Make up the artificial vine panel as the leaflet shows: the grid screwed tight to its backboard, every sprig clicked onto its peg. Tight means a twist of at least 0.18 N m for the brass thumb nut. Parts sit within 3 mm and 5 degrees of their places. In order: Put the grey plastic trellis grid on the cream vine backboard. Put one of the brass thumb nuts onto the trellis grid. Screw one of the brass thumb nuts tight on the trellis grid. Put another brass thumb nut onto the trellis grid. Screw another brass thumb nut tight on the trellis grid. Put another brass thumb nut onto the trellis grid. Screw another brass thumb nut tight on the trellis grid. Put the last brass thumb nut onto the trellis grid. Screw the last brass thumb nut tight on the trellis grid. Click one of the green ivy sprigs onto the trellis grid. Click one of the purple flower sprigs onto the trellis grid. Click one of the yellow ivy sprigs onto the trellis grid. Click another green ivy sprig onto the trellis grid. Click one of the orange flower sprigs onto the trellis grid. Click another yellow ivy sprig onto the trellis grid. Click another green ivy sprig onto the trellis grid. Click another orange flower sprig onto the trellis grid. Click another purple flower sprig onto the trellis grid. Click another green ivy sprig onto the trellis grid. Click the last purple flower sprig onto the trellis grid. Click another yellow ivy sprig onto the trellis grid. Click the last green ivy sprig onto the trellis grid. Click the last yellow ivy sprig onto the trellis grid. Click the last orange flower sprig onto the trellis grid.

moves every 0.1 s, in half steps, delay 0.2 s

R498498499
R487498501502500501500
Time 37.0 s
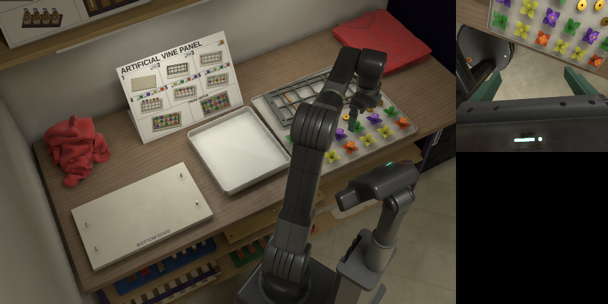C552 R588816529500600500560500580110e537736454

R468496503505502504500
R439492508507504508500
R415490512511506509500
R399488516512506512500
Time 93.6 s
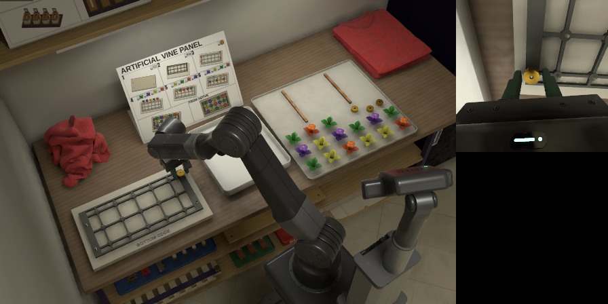C552 R438867515501600500419501441035e491752465

hold
hold
hold
hold
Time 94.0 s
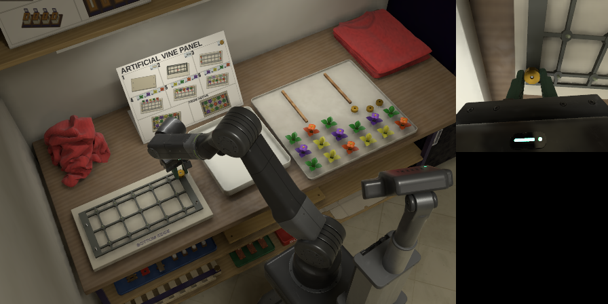C552 R438867515501600500419501441025e491752465

R503498499499544502500
R503498499499588502500
R503498499500606500500
R503498499500606500500
R503498499500606500500
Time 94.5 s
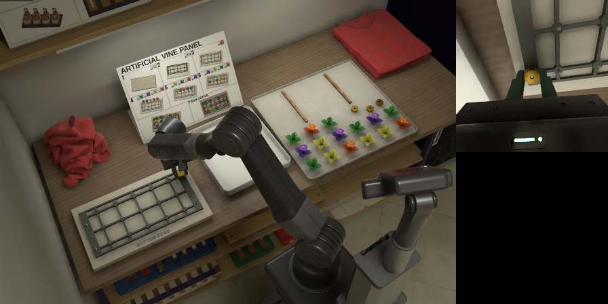C552 R438867515501600500405501469025e491752465

R503498499502606501500
R503498499502606501500
R503498499500604500500
R503498499500604500500
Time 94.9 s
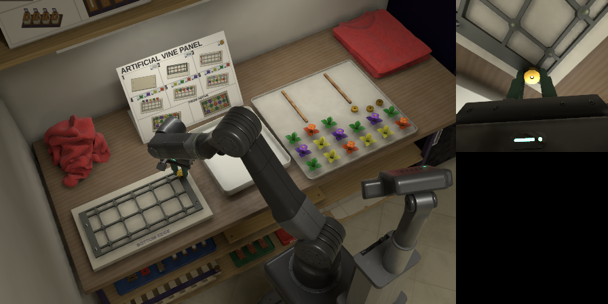C552 R438867515500600500411500545025e491752465

R503498499500606500500
R503498499500606500500
R503498499502606501500
R503498499502606501500
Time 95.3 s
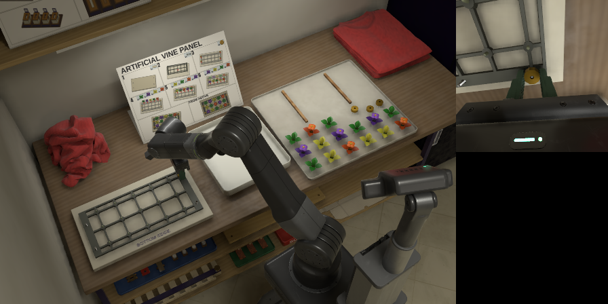C552 R438868515500600500468500595025e491752465

R503498499500606500500
R503498499500606500500
R503498499500606500500
R503498499500606500500
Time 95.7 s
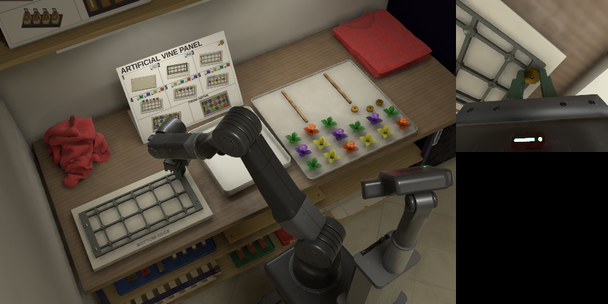C552 R438868515500600500545500589025e491752465

R503498499500606500500
R503498499500606500500
R503498499500606500500
R503498499500604500500
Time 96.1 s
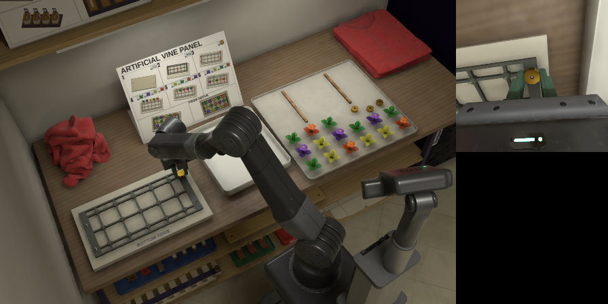C552 R438868515500600500595500532025e491752465

R503498499500604500500
R503498499500606500500
R501498498500608500500
R501498498500608500500
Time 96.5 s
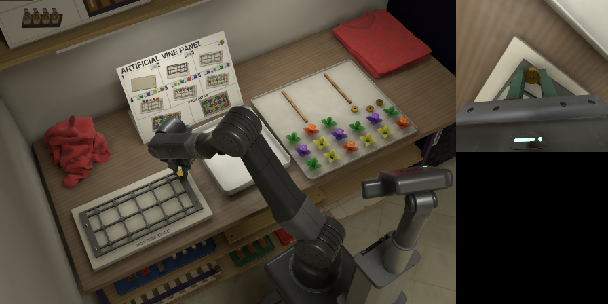C552 R438868515500600500590500456025e491752465

R503498499500600500500
R503498499500564500500
R503498499500526500500
hold
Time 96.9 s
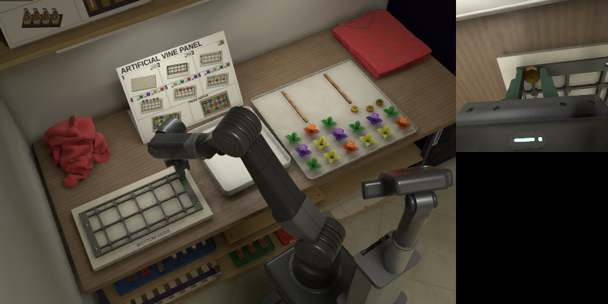C552 R438868515500600500535500406028e491752465

hold
R503498499500500500515
hold
hold
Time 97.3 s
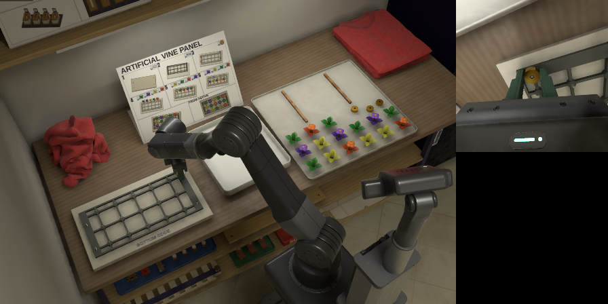C552 R438868515500600500524500403027e491752465

hold
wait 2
R503478499
R508460501
R531458514502494501500
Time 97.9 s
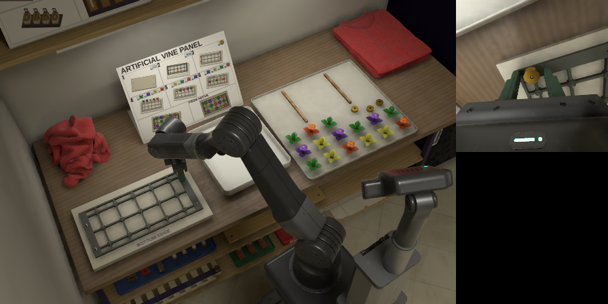C552 R438868515500600500524500403042e491752465

R560470527500488500500
R584482538500484500500
R598492545500480500500
R604496547500478500500
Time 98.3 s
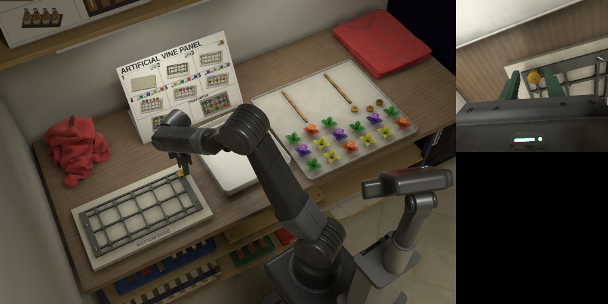C552 R444860518500600500528500404042e498748464

R605498545500478500500
R602498546501480498500
R604500547501480498500
R604500547501480498500
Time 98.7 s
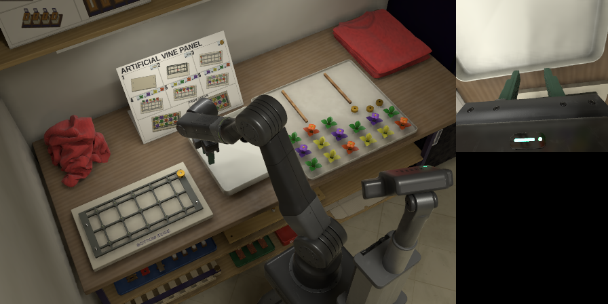C552 R465859528500600500543500410042e508744468

R603498544500480500500
R603498544500478500500
R602498546501478498500
R602498546501480498500
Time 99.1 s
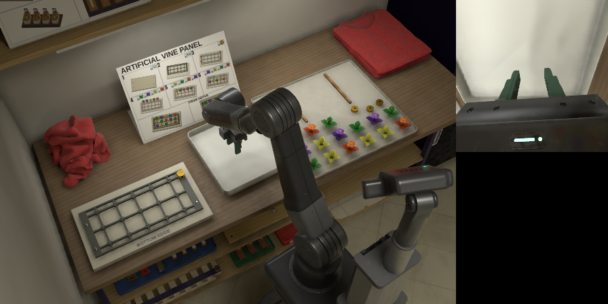C552 R487859538500600500556500417042e517742472

R602498546501480498500
R602498546500480500500
R603498544500478500500
R603498544501478498500
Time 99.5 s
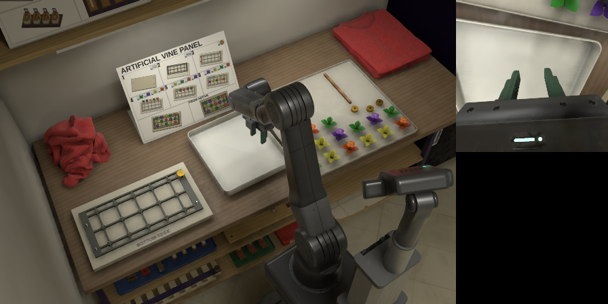C552 R509859548500600500568500427042e525743478

R602498546501480498500
R602498546503480499500
R603500544503480499500
R601498544501478498500
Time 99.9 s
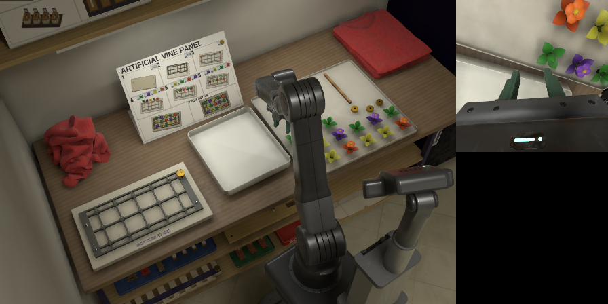C552 R531859558500600500579500439042e534745485

R600498545500478500500
R600498545500480500500
R603498544501480498500
R601498544501480498500
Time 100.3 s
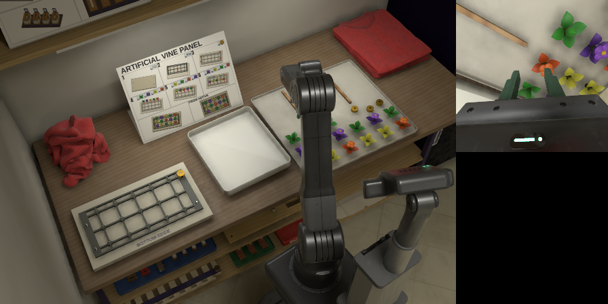C552 R553859569500600500588500452042e543748492

R600498545501480498500
R600498545501480498500
R601498544501480498500
R596498541500480500500
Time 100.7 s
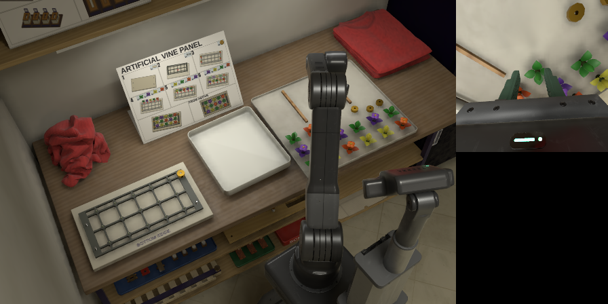C552 R575859579500600500594500466042e553755501

R584498538500482500500
R560502527503488499500
R534504513503492499500
R514502504
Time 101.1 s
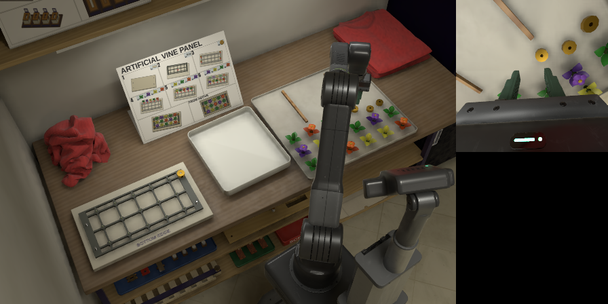C552 R595859588500600499598500480042e563764509

hold
hold
hold
hold
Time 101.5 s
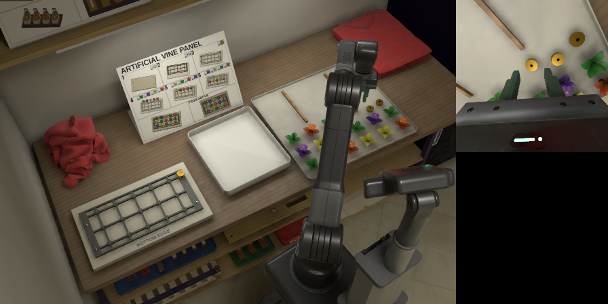C552 R600860590500600500599500484042e566767511

hold
R496498494
hold
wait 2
R498510499
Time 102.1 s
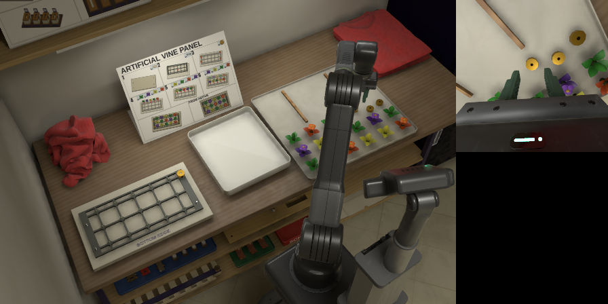C552 R600860590500600500599500483042e565766511

R498524499
R499538497
R501544498
R501540498
